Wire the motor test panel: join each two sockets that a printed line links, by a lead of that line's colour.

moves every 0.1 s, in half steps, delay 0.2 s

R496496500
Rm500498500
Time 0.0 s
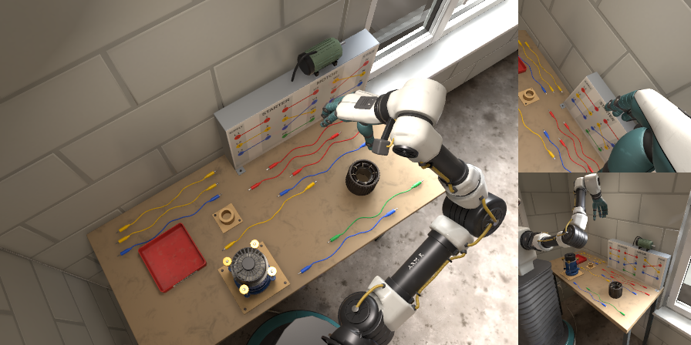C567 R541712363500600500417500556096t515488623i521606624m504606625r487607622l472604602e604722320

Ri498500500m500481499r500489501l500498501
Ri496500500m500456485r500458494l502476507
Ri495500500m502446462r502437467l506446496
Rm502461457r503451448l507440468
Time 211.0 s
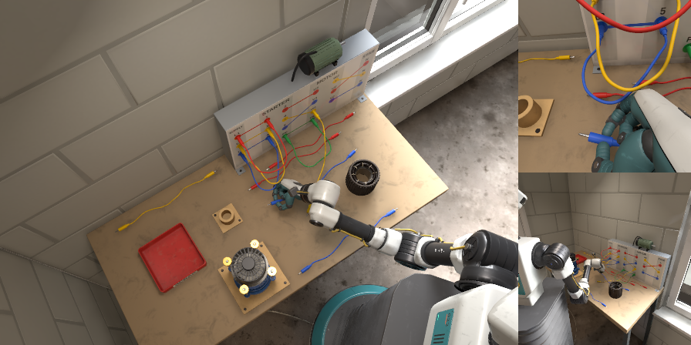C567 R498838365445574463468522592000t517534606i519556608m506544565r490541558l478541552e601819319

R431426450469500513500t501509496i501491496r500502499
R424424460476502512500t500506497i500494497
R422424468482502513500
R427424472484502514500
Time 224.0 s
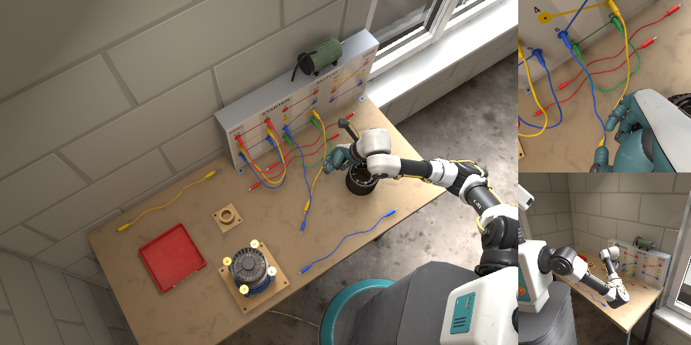C567 R536810383432560457513567573011t517529606i517566608m506543574r490540566l479540559e637796365

hold
hold
hold
hold
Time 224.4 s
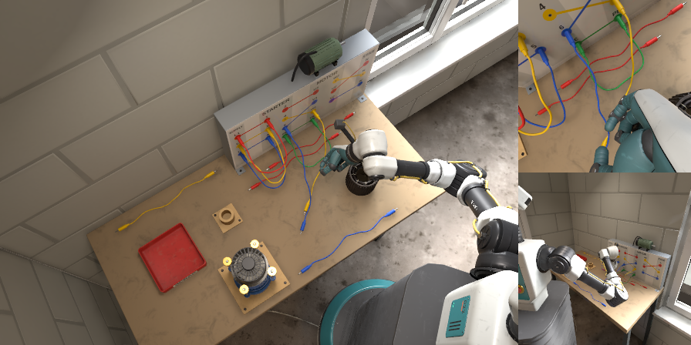C567 R535810383432560458514567573011t517529606i517566608m506543574r490540566l479540559e637795366

hold
hold
R499496497502494501500
R499496497506486501500
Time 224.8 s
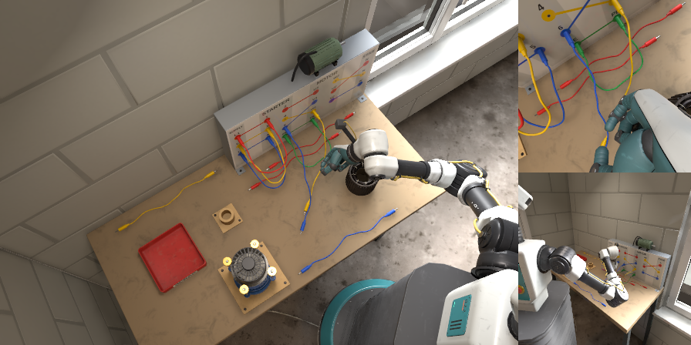C567 R535810383432560458514567573011t517529606i517566608m506543574r490540566l479540559e637796365

R497494496510474503500
R496492496514464503500
R494490495516454504500
R492490494520450505500
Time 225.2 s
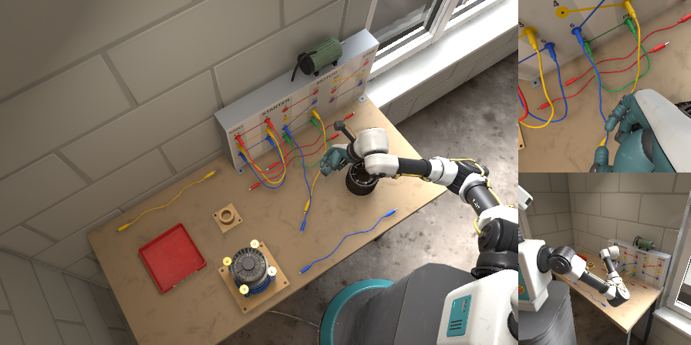C567 R535809382437561452503563577011t517529606i517566608m506543574r490540566l479540559e638794367

R490494488521448508500
R490504479521448511500
R489516468521450515500
R489528459524452519500
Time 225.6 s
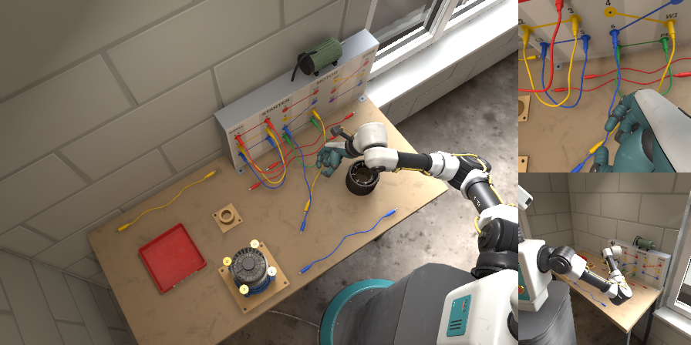C567 R534809380454566441472552581011t517529606i517566608m506543574r490540566l479540559e639791369

R487538451524452523500
R484544447522452522500
R480554447524452519500
R476562450527452518500
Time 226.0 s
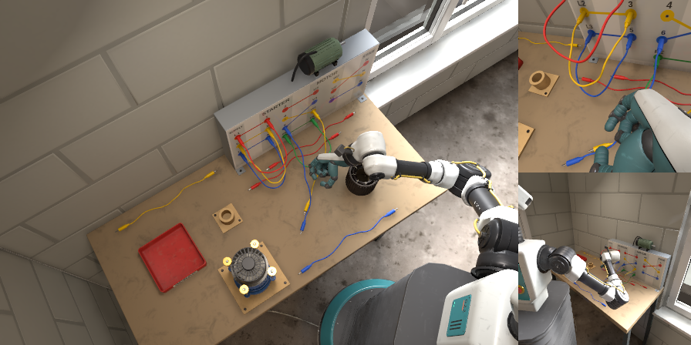C567 R532816372465571438439533572011t517529606i517566608m506543574r490540566l479540559e640796365

R472570453529454514500
R471574454529456513500
R474574458526460511500
R478570464520468510500
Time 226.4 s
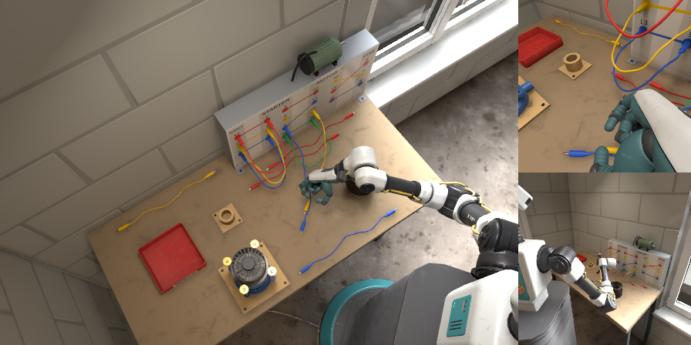C567 R528829362477578442415513552011t517529606i517566608m506543574r490540566l479540559e635808352

R485560472513480509500
R489550481508490506500
R495534488504496504500
R497520492
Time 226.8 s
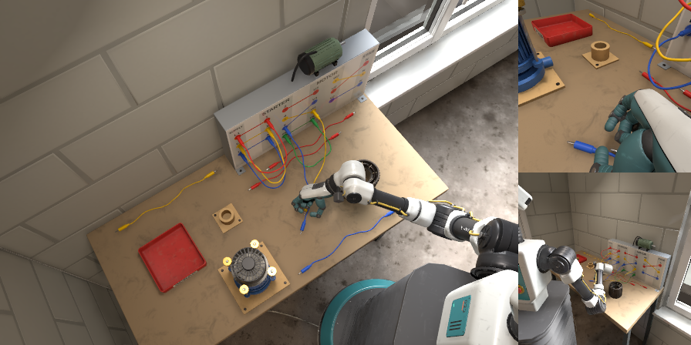C567 R524844356482584448406502535011t517529606i517566608m506543574r490540566l479540559e628815340

R498508495
hold
hold
hold
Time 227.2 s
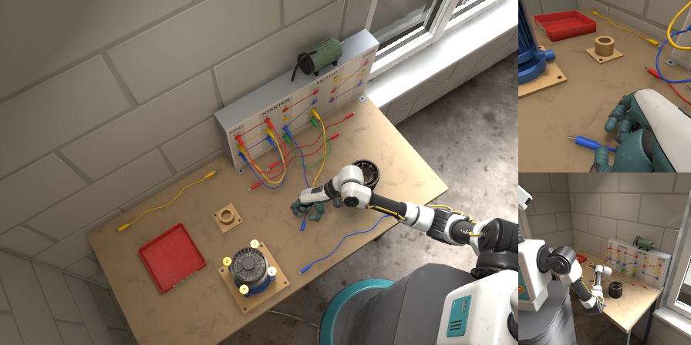C567 R523848355482584449406500534011t517529606i517566608m506543574r490540566l479540559e627817336

hold
hold
R503496499
hold
R501496498
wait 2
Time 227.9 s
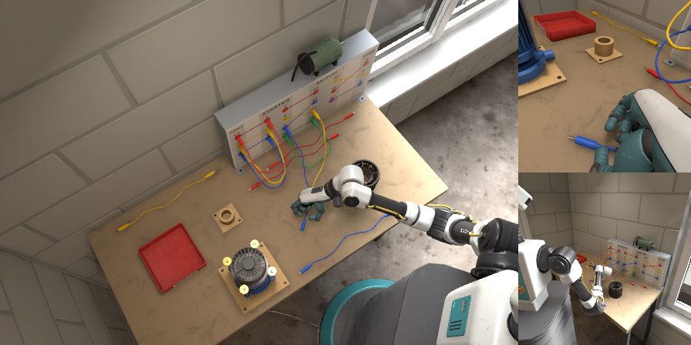C567 R524848355481584449406500534011t517529606i517566608m506543574r490540566l479540559e627817336

R497500492
R496506487
R494514481
R491520478
R493524479
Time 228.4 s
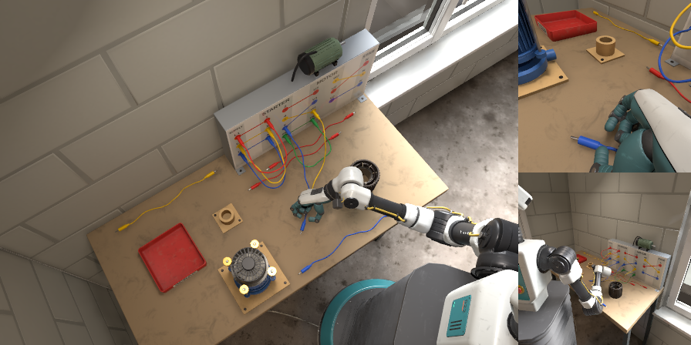C567 R523849354481584449406500534011t517529606i517566608m506543574r490540566l479540559e627817335

R494522481
R497518487
R500516491
R503514495l500499501
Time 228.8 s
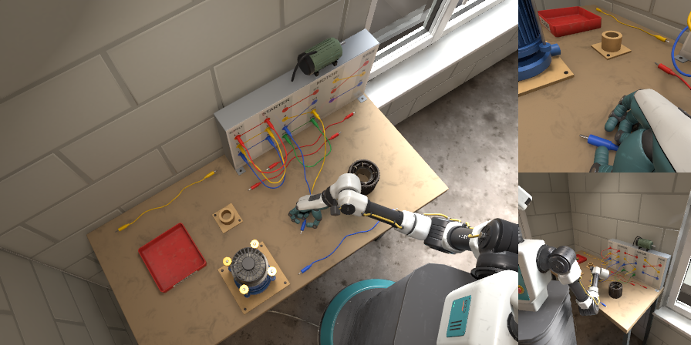C567 R521853350481584449406499534011t517529606i517566608m506543574r490540566l479540559e625819330

Rl499499502
hold
hold
Rt501505500i501495500
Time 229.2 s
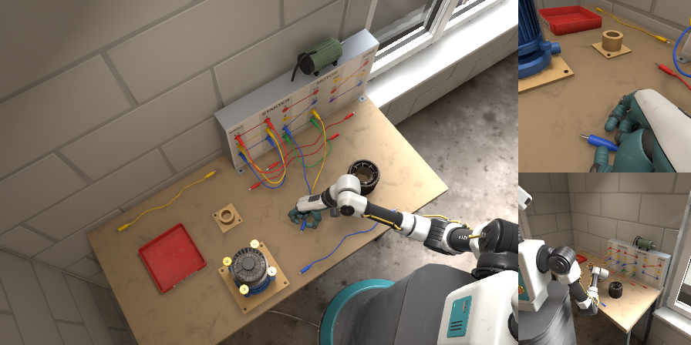C567 R521854350481585451406499534011t517529606i517566608m506543574r490540566l479539558e624819329

Rl500500501
Rt500504500i500494500
Ri500494500
Ri501494500
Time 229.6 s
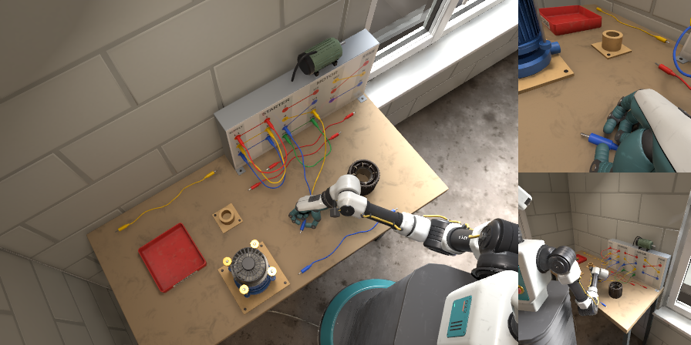C567 R521854350481585451406499534005t518533607i518561608m506544574r490540566l479539558e624819329

Rt500502500i501494500
Rt500501500i500497499
Rt500503498i500496497m500500499r500500499
Rt501508495i502492494m500500497r500500497l500501498
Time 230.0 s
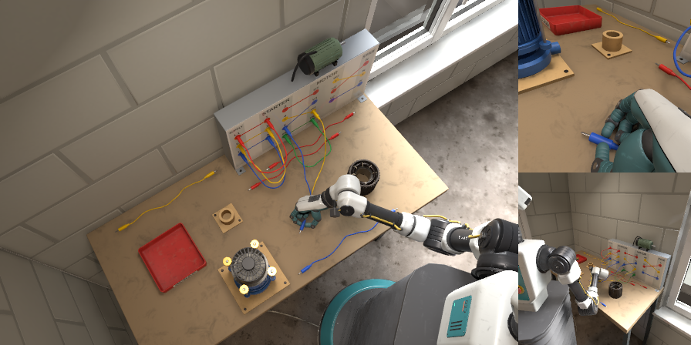C567 R521854350481585451406499534001t518534607i519556609m506544574r490540566l479539558e624819329

Rt501512493i502489493
R504508493m500500497r500500497l500500498
R504500493t501513493i500488493m500500497r500500497l500500498
R503492495t502513493m500500497l500500498
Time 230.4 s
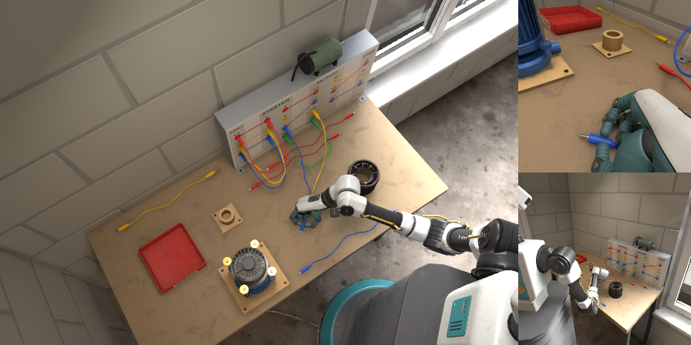C567 R521854350481585451406499534000t518534607i523555608m506544571r490540563l480540556e624819329

R502480496m500500497r500500497l500500498
R501474498t503511494i501489494m500500497l500500498
R501474498t502508496i501493496m500500497r500500497
R499482497t502506496i501494496m500500497l500501499
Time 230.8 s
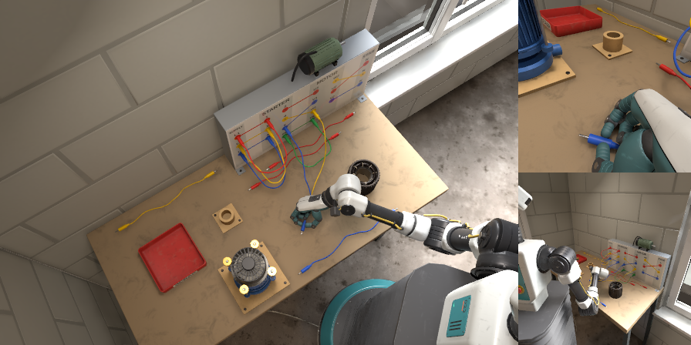C567 R521852350482584449406500534001t517534607i519555609m506544567r491540560l479540553e624819330

Rr499501498l500501499
Rm500501498
Rt500506497l500501499
Rm500501499r500501499
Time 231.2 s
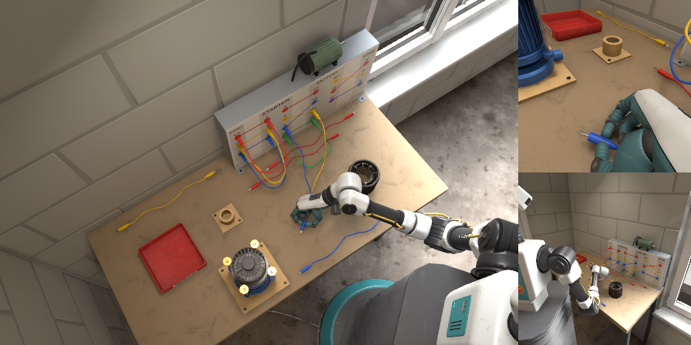C567 R522849350482584449406500534001t519534607i519556609m506544564r490541557l479541552e625819330

hold
R501502498
R501508498r500502499
R501518498
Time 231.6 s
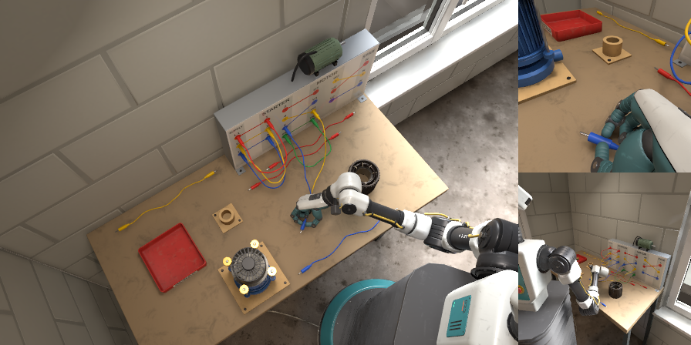C567 R521849350481584449406500534002t518534607i519556609m506545563r490542557l479542551e625819330

R501522498
R501520498503502499500
R501514498
R502514496t500507496i501492495
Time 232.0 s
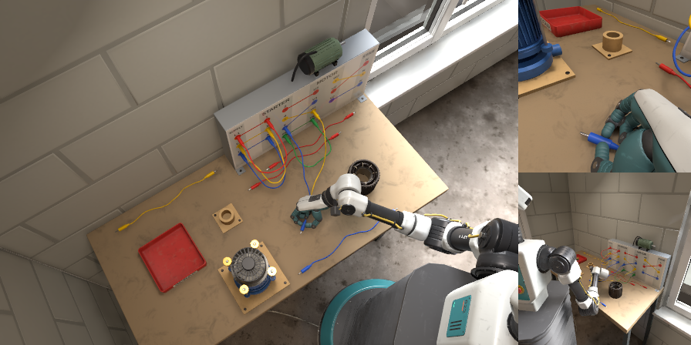C567 R521853350481584449406500534002t518534607i519556609m506545563r490543556l479542551e625819330

Rt501509496i502491495
Rt501510495i502490494
Rt501511494i502489493
Rt501512493i502488492
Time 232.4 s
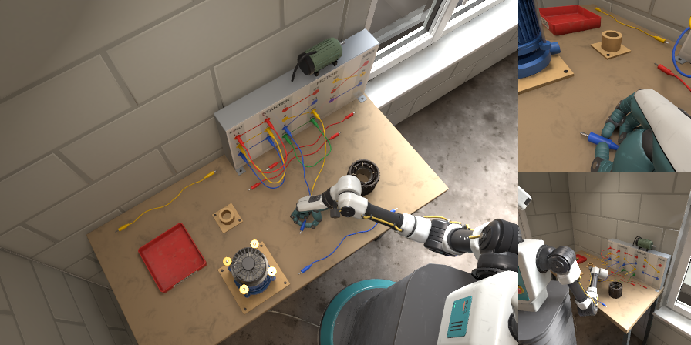C567 R521853350481585452406499535002t518534607i519555609m506545563r490543556l479542550e624819329

Rt501513493
R503510495494500499500t501509495i500491494
Rt500503499i500497499
R503508495t500499500i500501500
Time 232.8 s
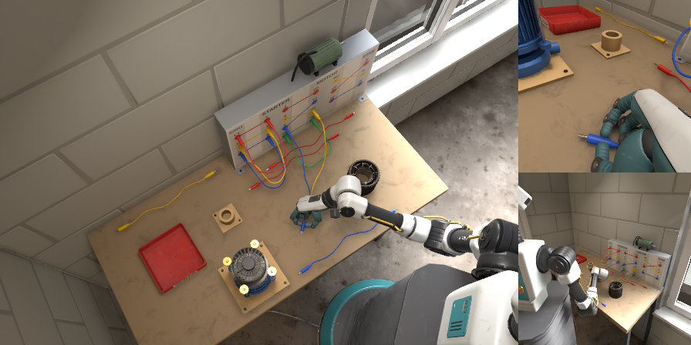C567 R521853350481586452406499535001t518534607i520555609m506545563r490543556l479542550e624820329

Rt500496500i500504500
R502506496t500494500i500507500m500500501
Rt500495500i499510499m500499505r500499502l500498504
Ri498507499m500498507r500498506l500497506
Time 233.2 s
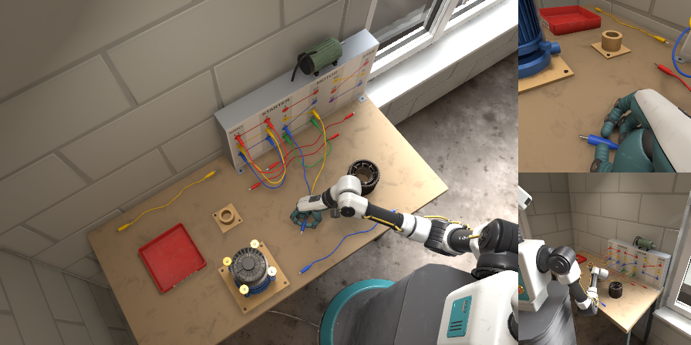C567 R521853350481585451406499535005t518531607i520558609m506545563r490543556l479542550e624820329

Rt499500499m500499507r500498504l500498508
Rm500500506r500499507l499499507
Rt500501500l499500506
Ri500499500r500499503l499501506
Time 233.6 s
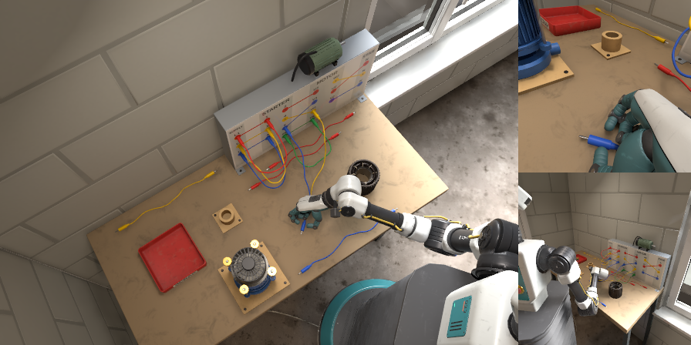C567 R521853350481585451406499535012t517528606i518566608m506543571r490541561l479538556e624819329

Rm500500501r500500501l499501505
Rm500500501l499501504
hold
hold
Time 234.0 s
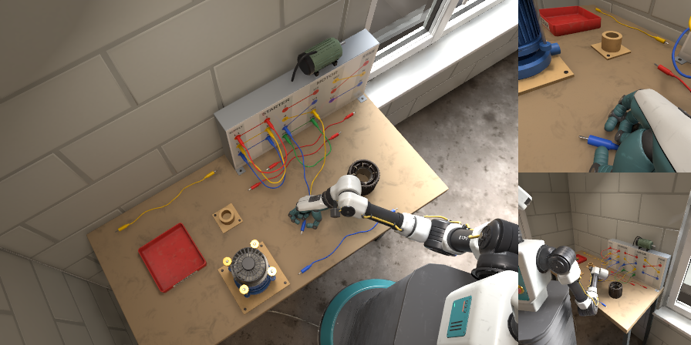C567 R521853350481585451406499535011t518529607i518565608m506543574r491540566l479539562e624819329

R502506496502496496500
R502506496507490495500
R500504496513486493500l499501501
R500502496518482491500l500500499
R500504496520482492500l500499499
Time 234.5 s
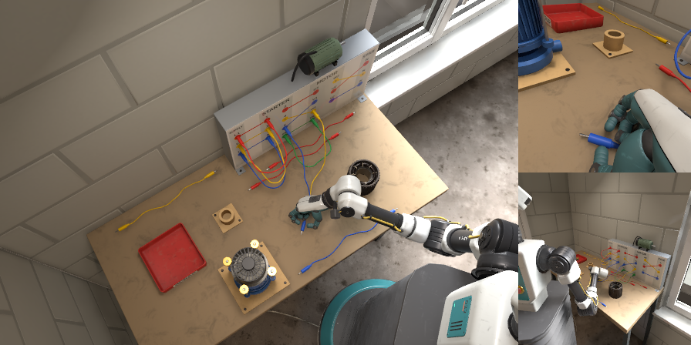C567 R522853350484587454405499532011t518529607i518565608m506543574r491541566l479539563e623820328

R500508496516486495500l500499498
R501510494l501500497
R500512496l501500498
Ri499501500l501500498
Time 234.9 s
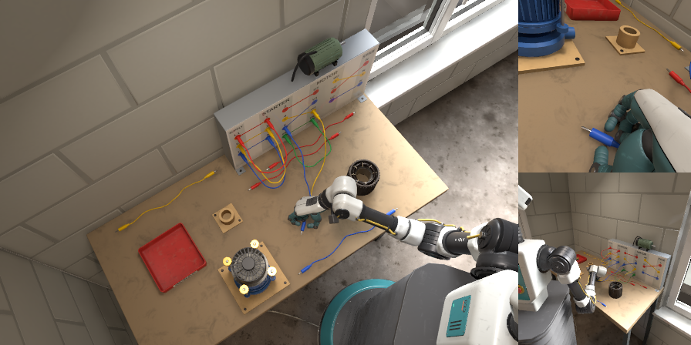C567 R522855350493593464402501521011t518529606i518565608m506543574r491541566l478539562e619820326

Rt499499501l500500499
hold
hold
Rt499504501i500496501
hold
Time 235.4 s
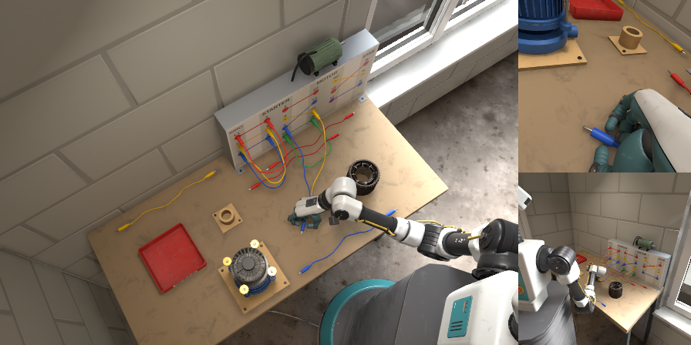C567 R522855350493593465402500520011t518529605i518565607m506543574r491541566l479539560e619820325

hold
Ri500496501
Rt499502501i500496501
Rt499499501i500496501
Rt499497500i500495500
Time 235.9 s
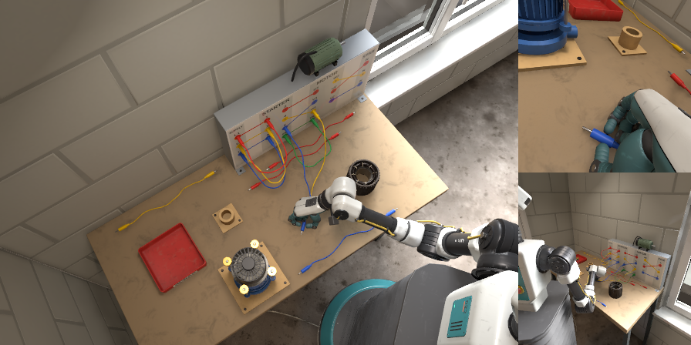C567 R522855350493593465402500520005t518532606i518561607m506543574r491541566l479539560e619820325

hold
Ri500496501
Ri500496501
Ri500496501
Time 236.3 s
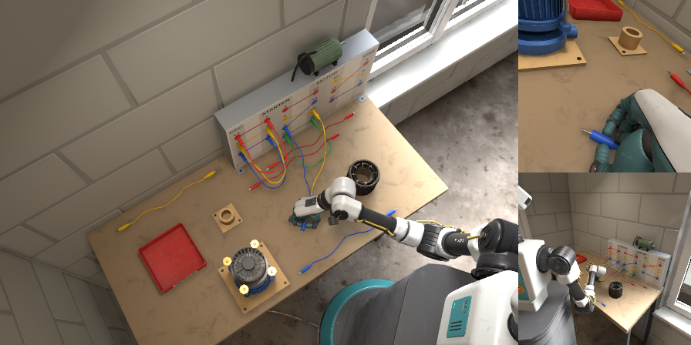C567 R521855350493593465402500520004t518531605i519556607m506543574r491541566l479539560e618820325

Rt500503500i500498499m500500499
Rt500508498i501495497m500500497r499500497l500500498
Rt501511496i502492495l501500497
R504504497m500500497r500500497
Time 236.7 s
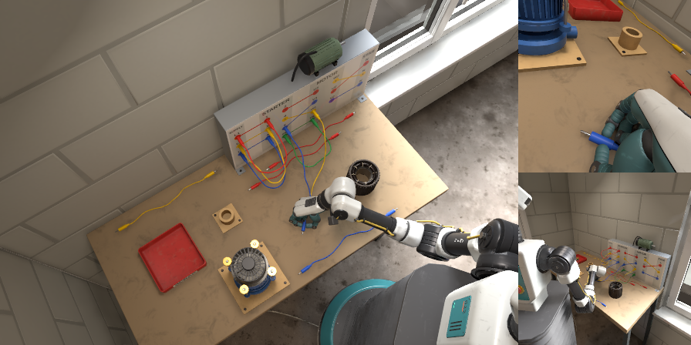C567 R522855350493593465402500520002t518532605i519554607m506543573r491541565l479539559e618820325

R504496497499502497500t500509496i501489495m500500497r500500497l501501497
R503482504497506496500m500500497
R504464515491514496500i499488493m500500497r500500497l500500498
R508452533485524495500t501506497i497492495m500500497r500501497l500500498
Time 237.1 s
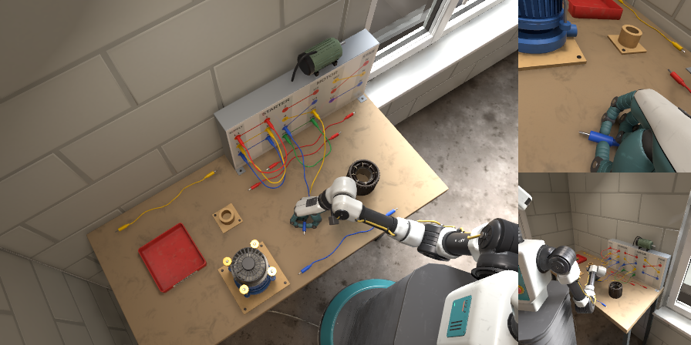C567 R523855350494593464402501521000t518534606i523555608m506544569r490540561l479540556e619820325

R514450547479536494500t502502498i497495497m500500497l500500498
R518454558473544491500m500500497r500501498l500501498
R520458562471548490500r500501498l500501498
R520458562471550490500m500501498
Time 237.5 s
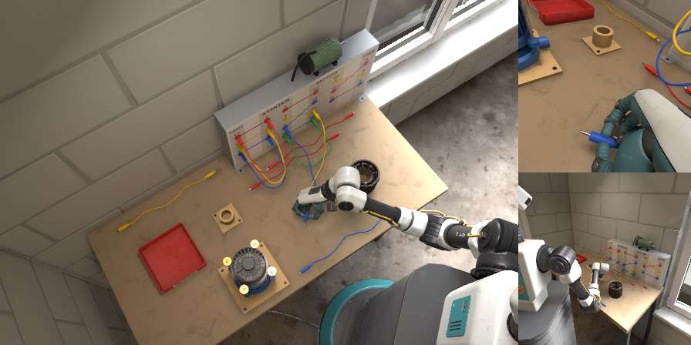C567 R524846357489589455408509539000t518534606i519555608m506544565r490541558l479540553e621818333

R520460562470550489500
R520462562470550489500m500501499r499501499l500501499
R520462564471552490500
R519464561474554494500
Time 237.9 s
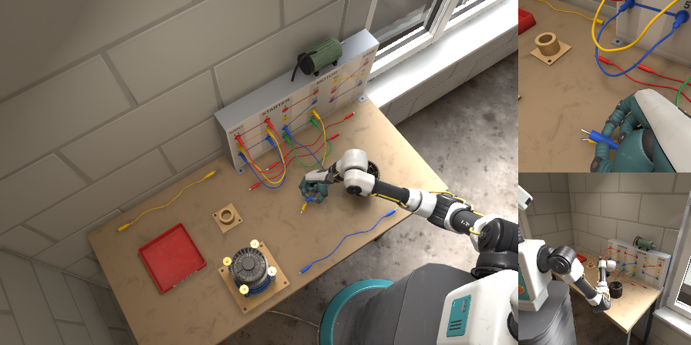C567 R528838370478579443428526564001t519534606i519555608m506545563r490542556l478541551e628812346

R520466559474554494500
R521468560474554494500
R521466560476554495500
R520466559476554495500
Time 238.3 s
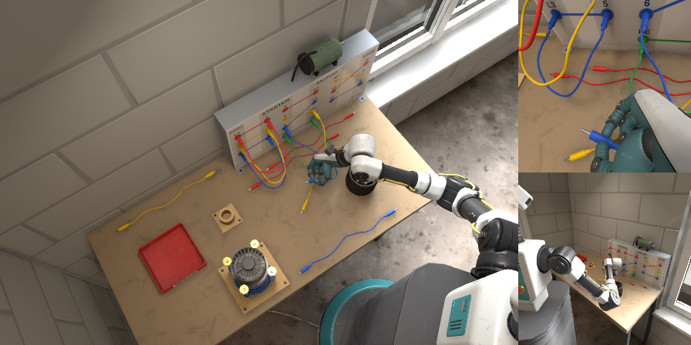C567 R531831383460569440458543579001t519534606i519555608m506545563r490543556l478542551e634804357

R519466561476554495500
R519470561476554495500
R520472562476556495500
R520476559477554497500
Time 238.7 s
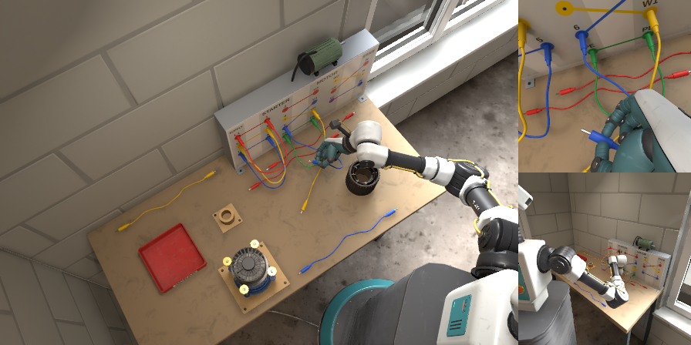C567 R535825396441562448491558581001t519534606i519555608m506545563r490543556l478542551e639796365

R520478562478554500500
R520480562478556500500
R521480560478556500500
R520482559478554500500
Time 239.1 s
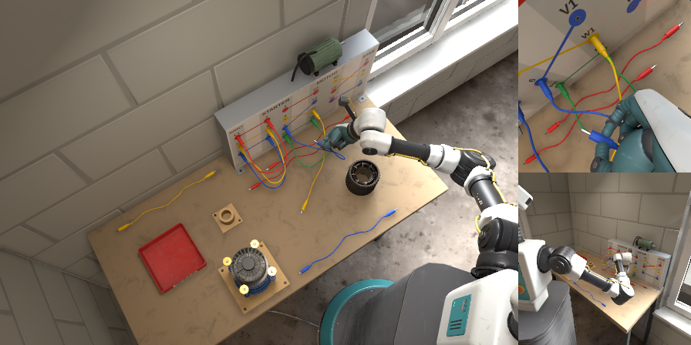C567 R538820410424555465521571567001t519534606i519555608m506545563r490543556l478542551e641788371

R517484560479552498500
R510486561482546500500
R502492559487536500500
R492500552491524500500
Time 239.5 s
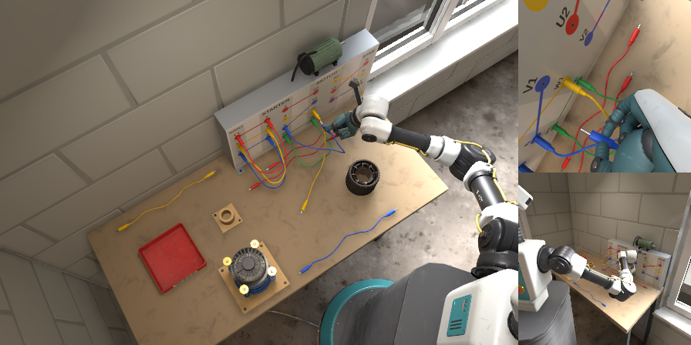C567 R542817424415552487542580543001t519534606i519555608m506545563r490543556l478542551e640784374

R482506545494514499500
R480506535
R484504523
R492500512
